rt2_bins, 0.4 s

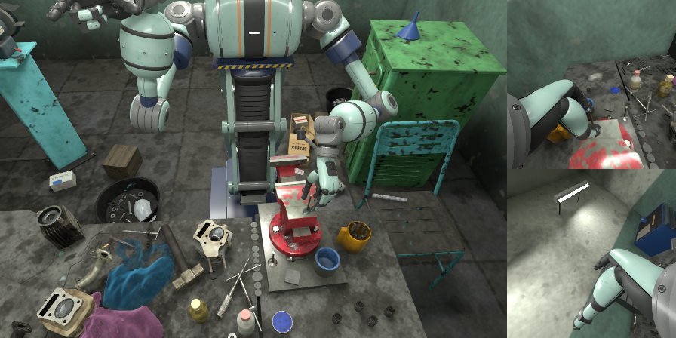R 559 -272 717, 95 32 6, 31 -95 6, 72, tips 15 -12 123, 15 106 124, 6 44 74, -10 40 66. L 576 132 199, 13 -39 -91, -94 -33 1, 15, tips 15 -25 124, 15 -68 125, 6 -44 74, -10 -40 66. Camera 1064 -51 915, -65 3 -76, 5 100 0

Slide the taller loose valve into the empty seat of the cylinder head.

0 128 128 128 128 128 128 64 128 128 128 128 128 128 128 128 128 128 128 128 128 131 127 128 128 128 231 128 125 128 128 132 128 128 128 128 128 128 128
